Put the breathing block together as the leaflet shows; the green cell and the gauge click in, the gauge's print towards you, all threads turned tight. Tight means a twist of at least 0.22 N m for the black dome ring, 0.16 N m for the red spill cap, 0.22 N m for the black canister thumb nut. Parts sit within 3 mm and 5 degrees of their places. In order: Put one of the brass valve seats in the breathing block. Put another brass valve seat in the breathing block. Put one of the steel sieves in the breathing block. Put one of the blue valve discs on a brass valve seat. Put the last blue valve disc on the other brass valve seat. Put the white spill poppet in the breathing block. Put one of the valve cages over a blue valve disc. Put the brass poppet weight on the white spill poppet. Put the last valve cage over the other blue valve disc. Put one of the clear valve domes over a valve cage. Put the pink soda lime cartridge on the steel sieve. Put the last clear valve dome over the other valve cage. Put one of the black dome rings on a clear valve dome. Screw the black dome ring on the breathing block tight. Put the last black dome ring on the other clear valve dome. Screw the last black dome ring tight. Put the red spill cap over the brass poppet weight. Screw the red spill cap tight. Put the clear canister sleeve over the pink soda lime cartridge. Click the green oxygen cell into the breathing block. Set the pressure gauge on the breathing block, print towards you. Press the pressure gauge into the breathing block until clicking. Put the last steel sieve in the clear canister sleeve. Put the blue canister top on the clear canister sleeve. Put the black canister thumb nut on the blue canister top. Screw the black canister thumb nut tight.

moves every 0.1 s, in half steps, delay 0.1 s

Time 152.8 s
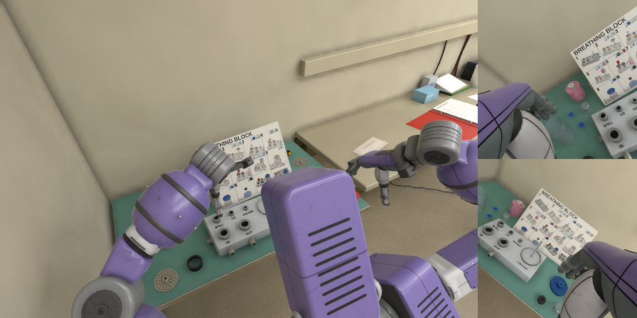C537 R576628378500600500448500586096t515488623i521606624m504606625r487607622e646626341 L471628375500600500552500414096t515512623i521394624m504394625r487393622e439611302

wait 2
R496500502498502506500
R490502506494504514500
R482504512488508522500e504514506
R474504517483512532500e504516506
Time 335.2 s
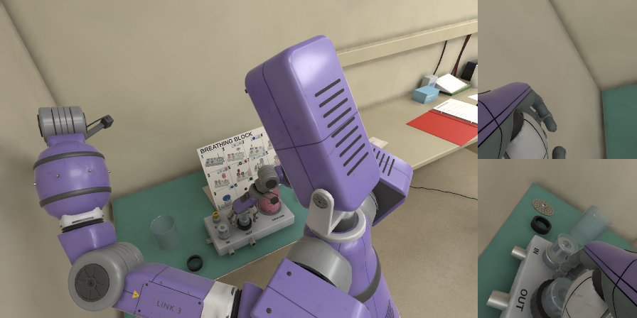C537 R492708420502600501404502471065t515506625i524586626m506587625r490540565e587653438 L393606379500600501582500443012t517472606i517434608m506457574r490459566e437605311

R498498502498394500500
R498498500498390500500
R498498498498390500500
R498498498498388500500
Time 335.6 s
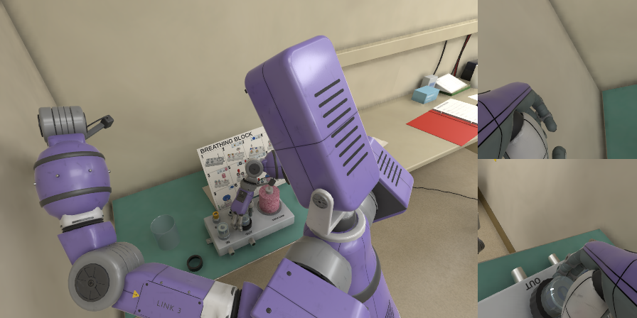C537 R492707420500600502450502413065t515506625i524586626m506587625r490540566e574652441 L393606379500600500582500443012t517472606i517434608m506457574r490459566e437605311

R498500498500390500500
R498500500500390498500t500499500i500501500m500499500
R500500500502408498500t500504500i500497500m500495500e420490492
R500498500502440498500t500504500
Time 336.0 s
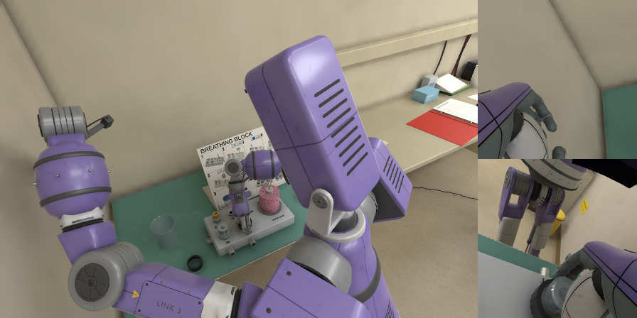C537 R491707420499600501525501403065t515506625i524587626m506587625r490540566e554654440 L393606379500600500582500443012t517472606i517434608m506457574r490459566e437605311

R500500500502472498500i500497500m500495500
Rt500504500i500496500m500500499
Rm500501500
R500500502t500504500i500501500m500501500
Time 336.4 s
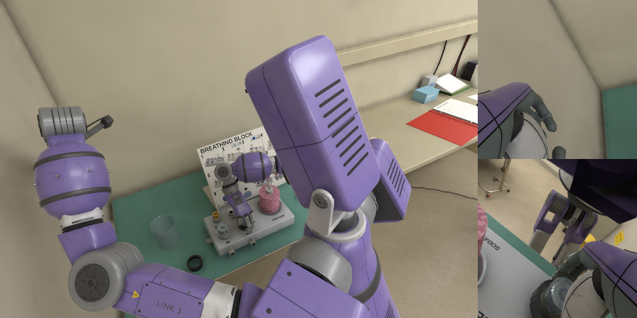C537 R491707420499600501551501414057t515510625i524583626m506582625r490540566e547653439 L393606378500600500582500443012t517472606i517434608m506457574r490459566e437605311

Rt500504499
Rt500504500
R502500500500528500500t500499500i500501500
R502500500500572500500t500503500i500498500m500497500
R502502500500602500500t500509499i500496499m500495499r500501498
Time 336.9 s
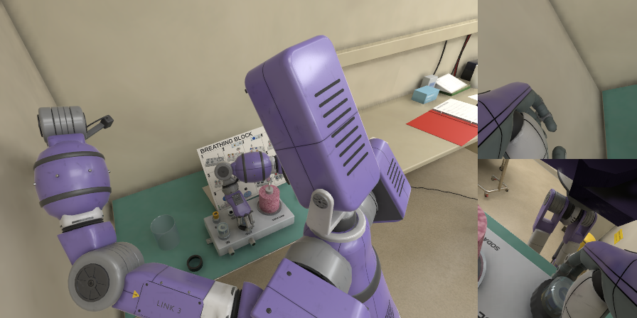C537 R491707420499600501545502411055t515514625i524584626m506584625r490540566e549653439 L393606379500600501582500443012t517472606i517434608m506457574r490459566e437605311

R502500500500612502500t501513498i499494499m500493499r500500497
R502500500500614502500r500500497
R502500500500614502500t501513498i499493500m500492499r500500497e602482506
R500500500500614500500r500500497
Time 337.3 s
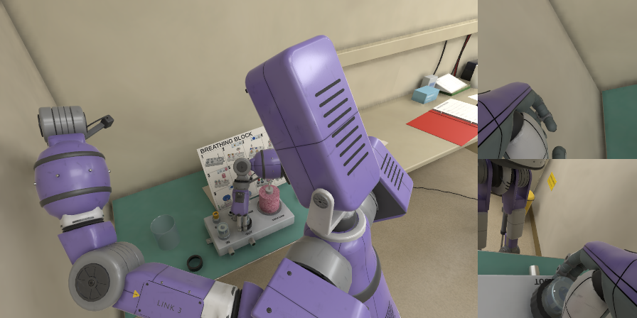C537 R492707420500600502472502404052t515516624i524583625m506583625r490540563e567653441 L394606379500600501582500443012t517472606i517434608m506457574r490459566e437605311

R500500498500614502500r500500497
R500500498498608502500r500500497e570500483
R500500496498606502500e555540463
R500500498500608500500i499494500r500501498e539564451
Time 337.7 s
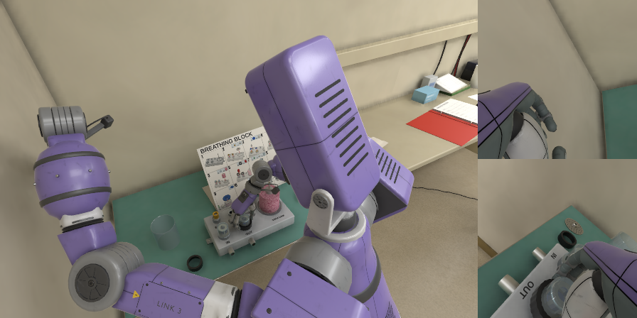C537 R492707420502600501412502452051t515516624i524582625m506582625r490540559e584650440 L394606378500600501582500443012t517472606i517434608m506457574r490459566e437605311

R498500498500610500500
R498500498502614500500
R498500500502616500500t502514499r499501499
R498500500502616500500
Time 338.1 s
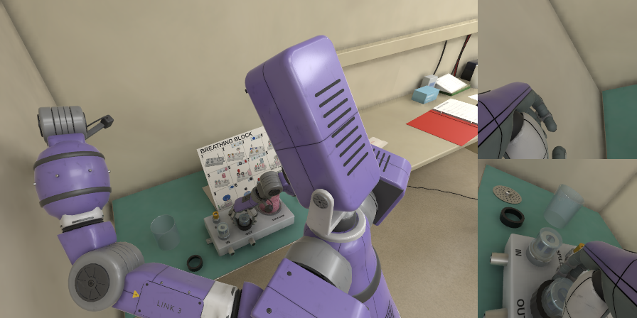C537 R492707419502600500404502526051t514515624i524582626m506581625r490541557e588664430 L394606379500600501582500443012t517472606i517434608m506457574r490459566e437605311

R496500500500614500500
R498500498500596498500t501508499i500497500m500497500
R498500498502560498500t500501500i500501500m500501500
R498500500t500499500m500501500r501500500
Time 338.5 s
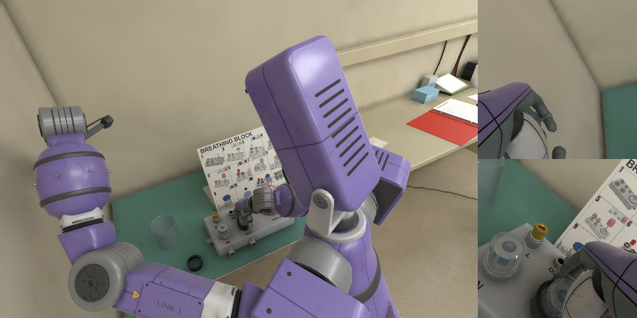C537 R492707419500600498449502586052t515514625i524581626m506581625r489542556e575681415 L393606378500600501582500443012t517472606i517434608m506457574r490459566e437605311

R498500500500500498500t500499500i500502500m500502500
R500500502500474498500t501499500i500503500m500502500
R500502502500432500500t501498500i500504500m500503500
R502502500500400500500t501494500i500504500m500504500r500499503
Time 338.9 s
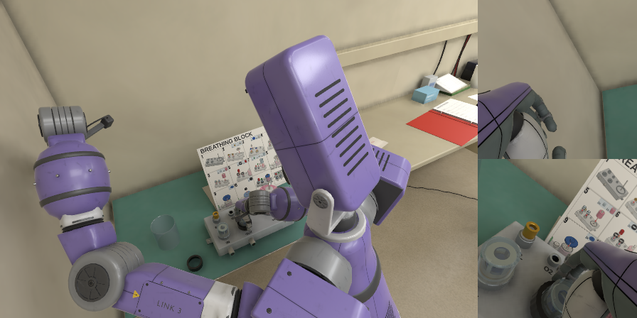C537 R492707420501600499453501588057t514512625i524584626m506583626r490542556e574682414 L393606379500600501582500443012t517472606i517434608m506457574r490459566e437605311

R502500500500386500500t500494500i500502500m500503500r500499505
R502500500498382500500t500496500r500499505
R500500500498386500500t500499500r500499506
R500498500498386500500t500501500
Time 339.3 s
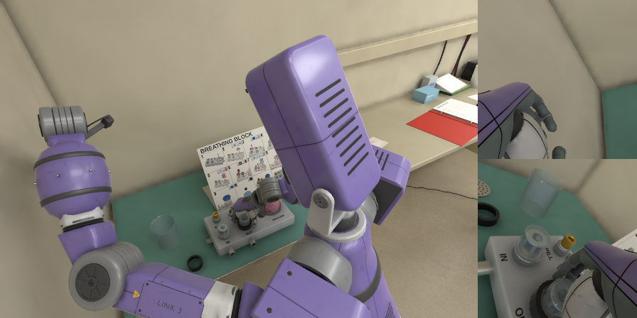C537 R492708420502600501405502532066t515506625i524587626m506587626r490541561e587667428 L394606379500600501582500443012t517472606i517434608m506457574r490459566e437605311

R500498502498390502500r500500503e485432550
R500498504498394502500
R500500504498392500500
R498498500498388500500
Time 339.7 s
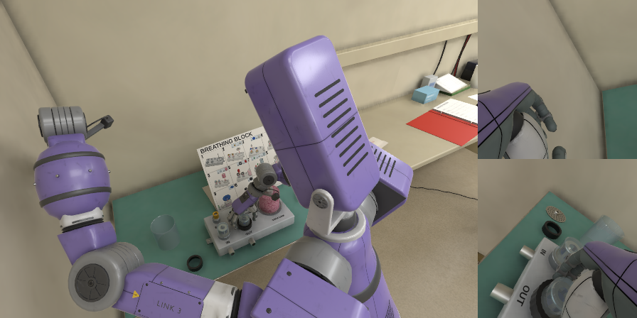C537 R492708420502600502410502457065t515506625i524587626m506587626r490541565e585653438 L393606379500600500582500443012t517472606i517434608m506457574r490459566e437605311

R498498498498384500500
R498498498498384500500
R498500498498386498500
R498500498500386498500e394494498
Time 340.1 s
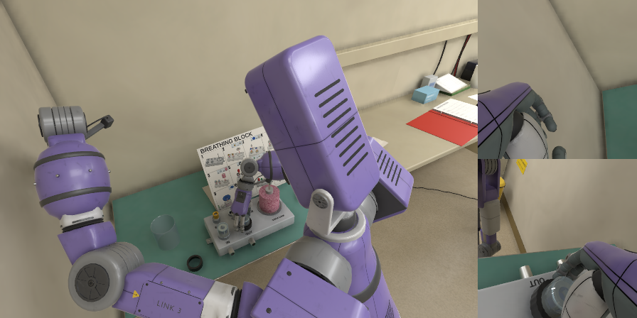C537 R492707420499600502468502405065t515507625i524587626m506587626r490541565e569656440 L393606379500600500582500443012t517472606i517434608m506457574r490459566e437605311

R498500498500382498500
R500498500500394498500t500502500i500498500m500496500e412478496
R500498500500426498500t500503500i500497500m500495500e440474499
R500498502502462498500t500504500i500496500m500495500
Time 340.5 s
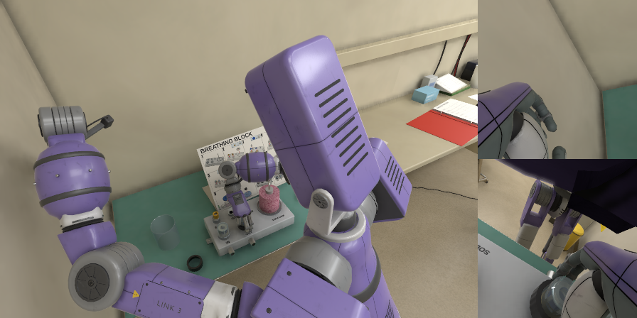C537 R491708420499600500544501410064t515507625i524587626m506586626r490541565e549654439 L393606379500600500582500443012t517472606i517434608m506457574r490459566e437605311

R502500500502484500500i500496500m500495500e486486504
R502502500t500504500i500496500m500500499
Ri500496500m500501500
Rt500504500i500495500
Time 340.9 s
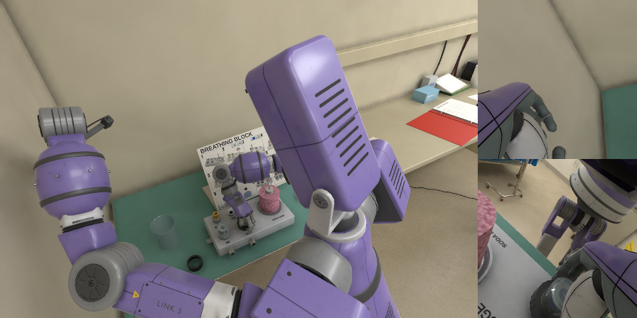C537 R492707420499600501560502420056t515511625i524582626m506582625r490541565e546651439 L393606379500600500582500443012t517472606i517434608m506457574r490459566e437605311

R500500502500512500500t500504500i500500499
R500500500500550500500t500501500i500499500m500499500
R500500500500584500500t500505499i499496499m500497499
R500500500500600500500t501509499i499493500m500494499r500500497
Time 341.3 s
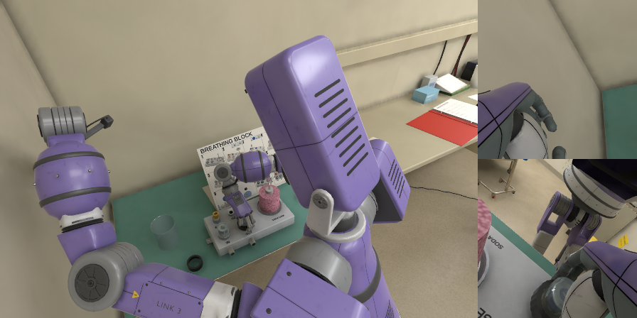C537 R491707420499600502548502412054t515513625i524582625m506583626r490541565e548651440 L393606378500600501582500443012t517472606i517434608m506457574r490459566e437605311

R500500500500606500500t501512499i499492500m500493499
R500500500498606500500t501511499m500494499r500500497
R500500500498604502500t501513498i499492499m500493499r500500497e592482506
R500500500500604502500
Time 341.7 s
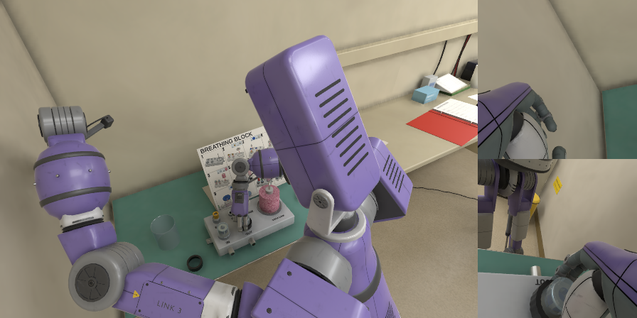C537 R492707420501600502478502402052t515514625i524581626m506581625r490541563e565652442 L393606379500600501582500443012t517472606i517434608m506457574r490459566e437605311

R500500500500606500500r500500497
R498500500500602500500
R498500498500600502500r500501497e556504487
R498500498500600502500e545532473
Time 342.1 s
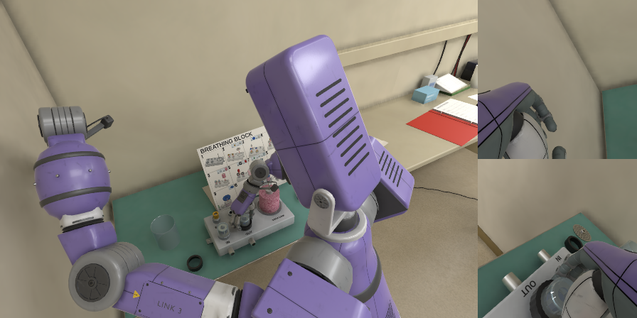C537 R492708420502600502419502442051t516514624i524580625m506581625r490541559e581647442 L393606378500600501582500443012t517472606i517434608m506457574r490459566e437605311

R500500500500602500500
R498500500500602500500m500495499r499501499
R498500500500604500500
R498500502500606500500
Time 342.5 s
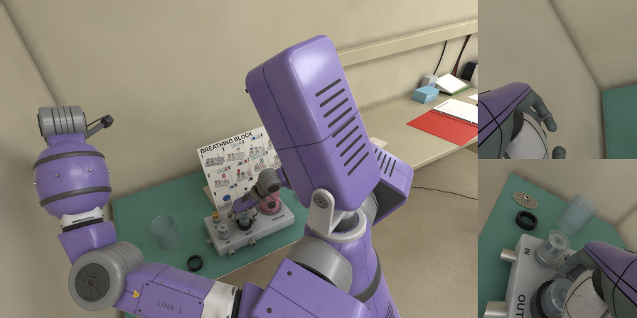C537 R492708419502600500400502508051t515514624i524580625m506581625r490542557e588655437 L393606379500600501582500443012t517472606i517434608m506457574r490459566e437605311

R498500502502606500500
R498500502502606500500
R498500502502600498500t501510499i499495499m500496499
R498500500500570498500t501504500i500499500m500499500
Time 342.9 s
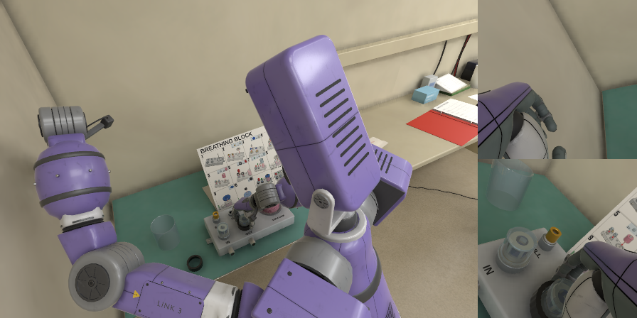C537 R492708420500600499432501573052t515513624i524579625m506580625r489542556e580671426 L394606378500600501582500443012t517472606i517434608m506457574r490459566e437605311

R498500500500534498500t501500500i500501500m500501500
R500500500502506498500t501499500i500502500m500501500
R500500500502488498500t501499500i500502500m500502500
R500500500500450498500t501498500i500503500m500503500
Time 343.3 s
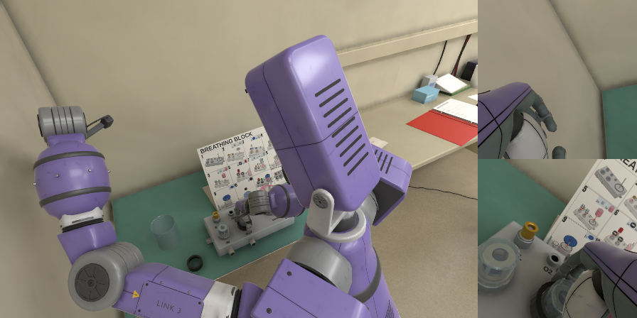C537 R491708420500600499458501591055t514511624i524580625m506581625r489542556e572678420 L393606379500600501582500443012t517472606i517434608m506457574r490459566e437605311

R500502500500410498500t500495500i500505500m500505500r500499501
R504502500500390500500t500495500r500499505
R504500500498386500500t500497500i500503500
R502500500498384500500r500499506
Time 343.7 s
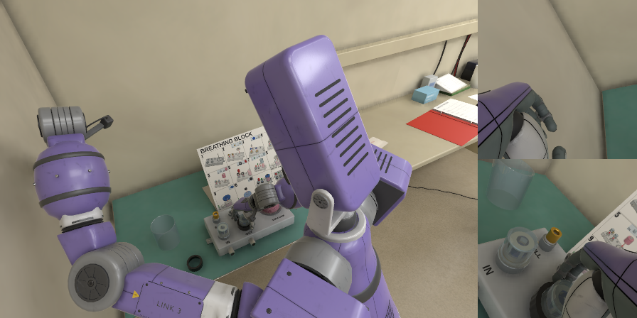C537 R491708420502600500419501558064t515507624i524585625m506586625r489542558e583668429 L393606379500600501582500443012t517472606i517434608m506457574r490459566e437605311

R500500500498386500500t500501500r501499505
R500500500498394500500e491418550
R500498504498402500500e473432543
R500498506498404500500r500500501
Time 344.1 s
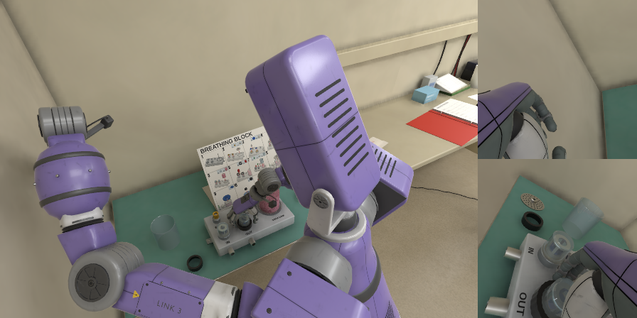C537 R492708419502600502401502483065t515507624i524586625m506587625r490540565e586651439 L393606379500600500582500443012t517472606i517434608m506457574r490459566e437605311

R498498502496400500500
R498500498496396500500
R498500500498392500500
R498500500498386500500
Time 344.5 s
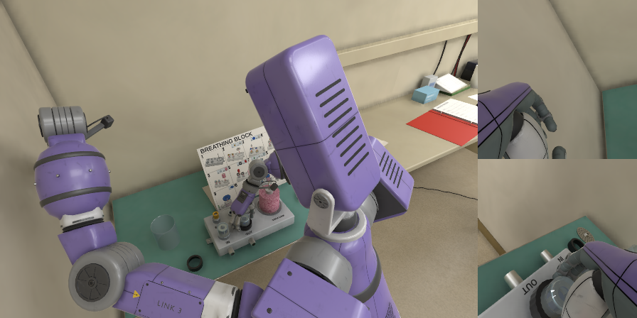C537 R492708420501600502434502425065t515507624i524586625m506587625r490540566e577648443 L393606379500600500582500443012t517472606i517434608m506457574r490459566e437605311

R498500500500384500500
R498498500500384500500
R500500500502386500500e400496490
R500500500502396498500t500504500i500496500m500496500
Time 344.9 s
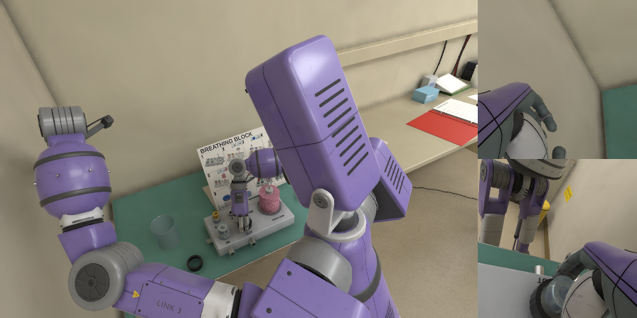C537 R491708420499600501508501400065t515507624i524586625m506587625r490540566e558651441 L393606379500600500582500443012t517472606i517434608m506457574r490459566e437605311

R500500500502426498500t500505500i500495500m500495500
R500500500502460498500t500505500i500495500m500495500
R502500502502484498500t500505500i500495500m500495500
Rt500504500i499500500m501500500
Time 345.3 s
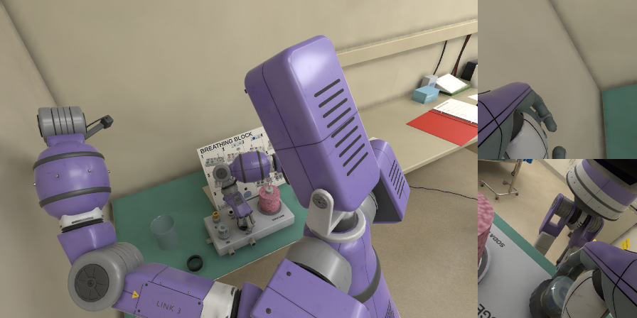C537 R491708420499600501559501419056t515511624i524583625m506582625r490540566e546650439 L393606378500600500582500443012t517472606i517434608m506457574r490459566e437605311

R500500502500500500500t500504500i500501500m500501500
Ri500498500m500498500
Rt501507500i500494500m500494499r500500498
R500500502500512500500t501511499i499491500m500491499r500500497
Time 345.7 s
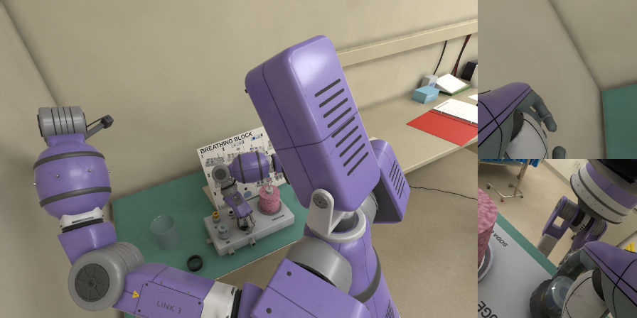C537 R491708420499600501560501420054t515514624i524583625m506583625r490540566e545650439 L393606379500600501582500443012t517472606i517434608m506457574r490459566e437605311

R500500502502548500500r500500497
R502500502502584500500t501512498i499491499m500492498r500500497
R502502502500602500500r500500497
R502502502500606500500r500500497e590494514
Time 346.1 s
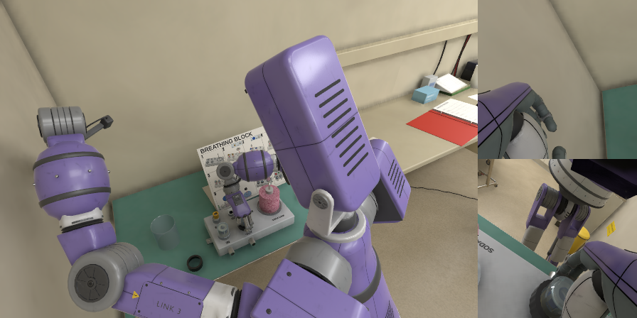C537 R491708420499600502534502406051t515515624i524581626m506581625r490540562e551651441 L393606378500600501582500443012t517472606i517434608m506457574r490459566e437605311

R500500502500606500500t502512499r500500497
R502500504500608502500
R502500504500608502500i499493500m500493499r500501497
R502500502500604502500
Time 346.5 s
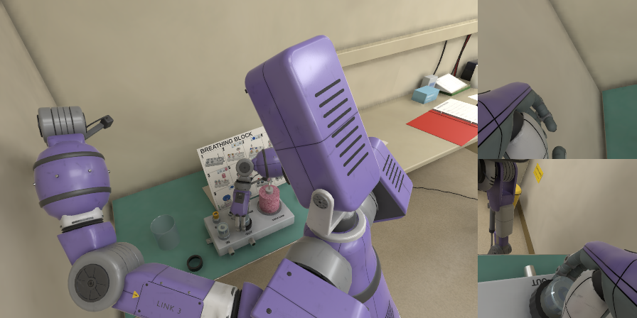C537 R492708420501600502462502408051t515514624i524581625m506580625r490540559e570649443 L393606378500600501582500443012t517472606i517434608m506457574r490459566e437605311

R502500502500604500500
R502502500498600502500r499501499e558498487
R502502498500600502500e549534471
R502500498500600500500e535556461
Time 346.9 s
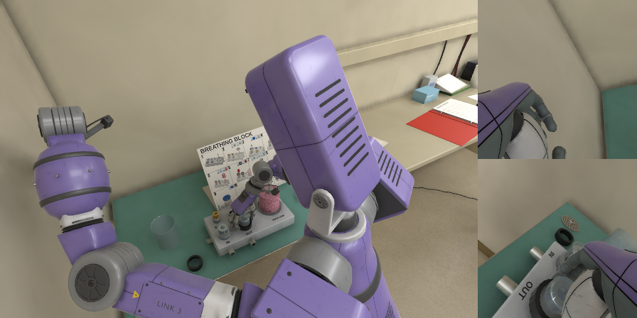C537 R492708420502600501410502456051t515515624i524581626m506581625r490542556e584647442 L393606378500600501582500443012t517472606i517434608m506457574r490459566e437605311

R502502498500604500500
R500502498502604500500
R500502498502606500500
R500500500500606500500
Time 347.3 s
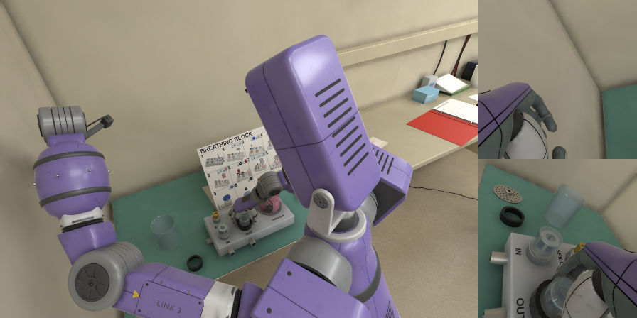C537 R492708420502600500403502525051t515515624i524581626m506581625r489542556e588659434 L393606379500600501582500443012t517472606i517434608m506457574r490459566e437605311

R500500498500608500500
R498500498502600500500t501509499i500494499m500495499r500501500
R498500498502570500500t500503500i500498500m500498500r500501500
R500500498502534500500t499500500i500501500m500501500r500499500
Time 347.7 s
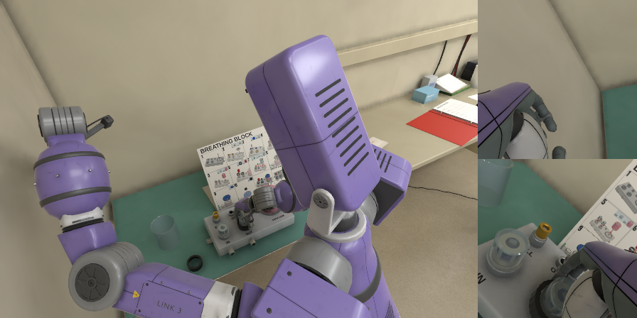C537 R492708420501600498444502583051t515514625i524581626m506580625r489543556e577676422 L393606379500600500582500443012t517472606i517434608m506457574r490459566e437605311

R500500500500508498500t501499500i500502500m500502500r500499500
R498500500500488498500t501499500i500503500m500502500
R498502500500452500500t501498500i500503500m500502500
R500502500500414500500t501494500i500505500m500505500r500500502
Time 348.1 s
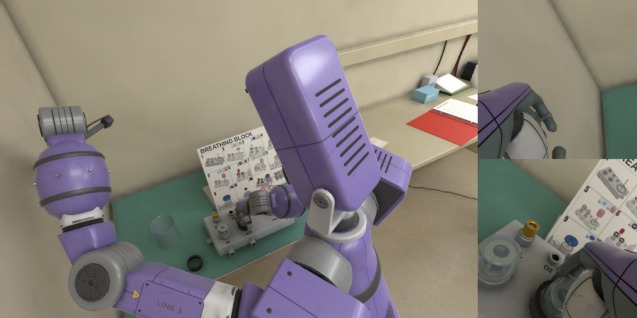C537 R492708420501600499454502589056t514512625i524583626m506582625r489542556e573678419 L393606379500600501582500443012t517472606i517434608m506457574r490459566e437605311

R502500502500394500500i500503500m500504500r500499505
R502498500498388500500t500497500r501498506e561402571
R502500500498388500500r501499506
R500498500498392502500r500500505
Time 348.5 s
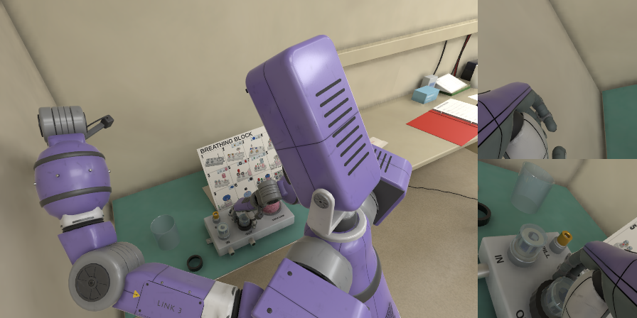C537 R492708420503600500409502541065t515507625i524587626m506587625r490541560e586664431 L394606379500600501582500443012t517472606i517434608m506457574r490459566e437605311

R498498502498394502500e495422546
R500498502498396502500r500500502e473428545
R500498504498402502500
R500500504498404500500
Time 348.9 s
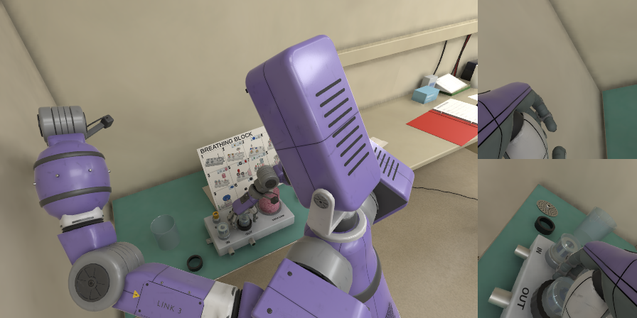C537 R492708420502600502405503468065t515507625i524587626m506587625r490541565e585648441 L394606378500600501582500443012t517472606i517434608m506457574r490459566e437605311

R498498500498402500500
R498498500498394500500
R498500498498390500500e408516502
R498500500498388500500
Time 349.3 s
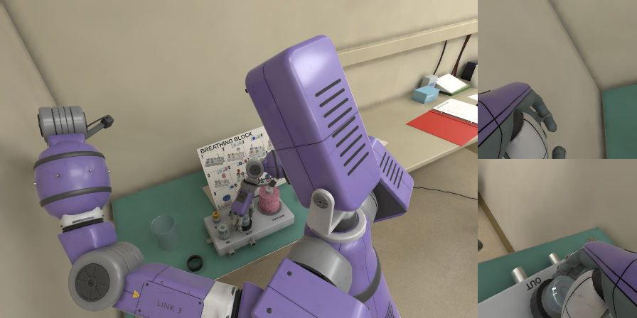C537 R492708420500600502448502415065t515507625i524587626m506587625r490540566e574649443 L394606379500600501582500443012t517472606i517434608m506457574r490459566e437605311

R498498500500388500500
R498500500502390500500e402494492
R498500500502406498500t500504500i500496500m500495500
R500500502502440498500
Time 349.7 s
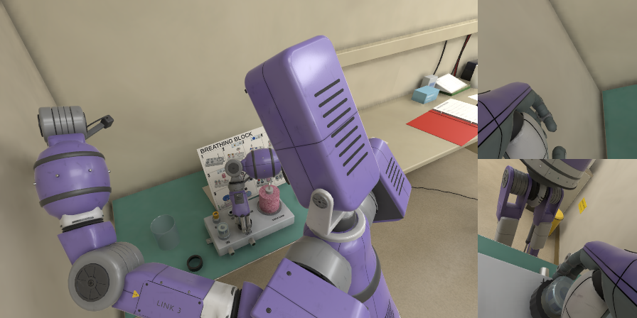C537 R492708420498600501523501403065t515507625i524587626m506587625r490540566e554650442 L393606379500600500582500443012t517472606i517434608m506457574r490459566e437605311

R502500500502470498500t500504500i500496500m500495500
R502500502502488500500t500504500i500496500m500495500
Rt500504500i500495500m500500499
Rt500504500i500500499m500501500
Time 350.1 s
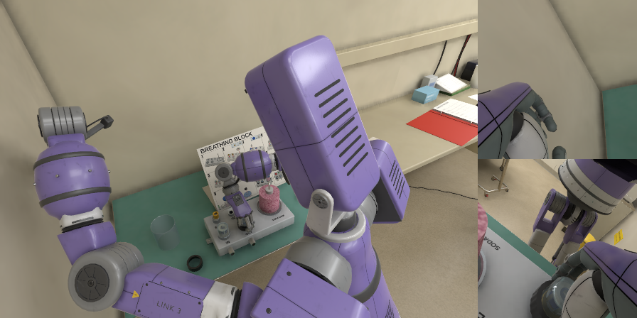C537 R492708420499600501550501414056t515511625i524582626m506582626r490540566e547649440 L393606379500600500582500443012t517472606i517434608m506457574r490459566e437605311

Rt500499500i499500500m500499500
R500500500500526500500t500504500i499497500m500496500
R500502500500568500500t500509499i499494500m500493499r500500497
R500502500500600500500t501513498i500492499m500492498
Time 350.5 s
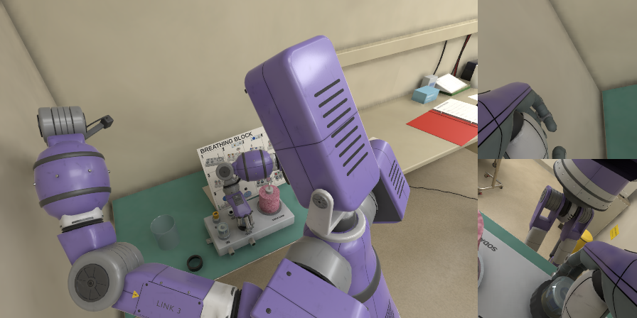C537 R491708420499600501540502408053t515513625i524582626m506582625r490540566e549649441 L393606379500600501582500443012t517472606i517434608m506457574r490459566e437605311

R500500500500612500500r500500497e596494514
R500500500500614500500i499492500m500492499r500500497
R500500500500616500500t501513498m500493499
R500500500500612502500i499493499r500500497
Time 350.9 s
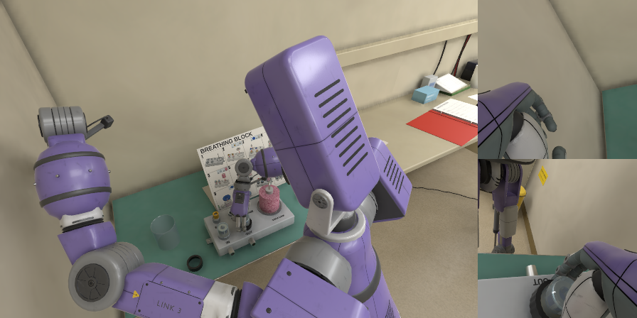C537 R492708420501600502465502406051t515514624i524581626m506580625r490541561e566649443 L393606379500600501582500443012t517472606i517434608m506457574r490459566e437605311

R502502500500608502500t501513499r500501497
R500502500500600502500
R500500498500598500500r500501498e550510483
R500500496500596500500e539546467
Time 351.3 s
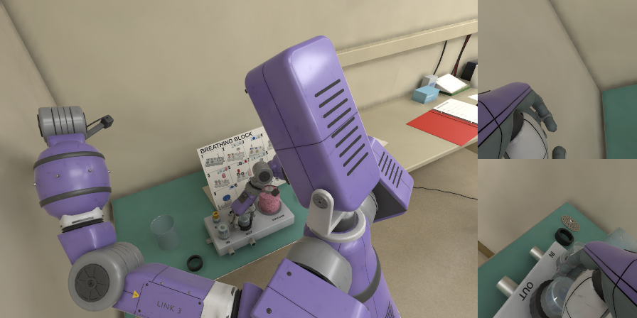C537 R492708420502600501410502456051t515514624i524581625m507580625r490541558e582645443 L393606378500600501582500443012t517472606i517434608m506457574r490459566e437605311

R500502498500602500500r500501498
R498502498500608502500
R498500500502610502500
R498500500502614500500
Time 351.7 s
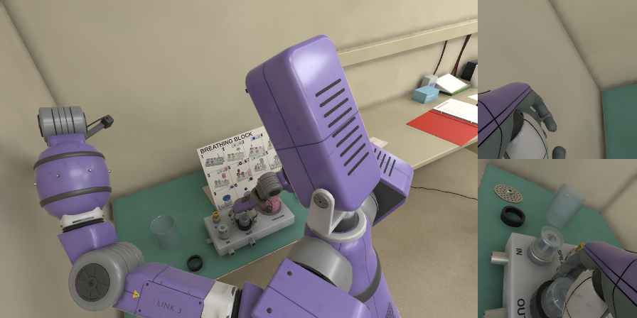C537 R492708420502600500403502526052t514514625i524580625m506580625r490543556e587655437 L393606379500600500582500443012t517472606i517434608m506457574r490459566e437605311

R496500500500614500500
R496500500500614500500t502512499i499495500m500495499r500501500
R498500498502584500500t501505500i500498500m500498500r500501500
R498500498502544498500t501500500i500501500m500501500r500499500
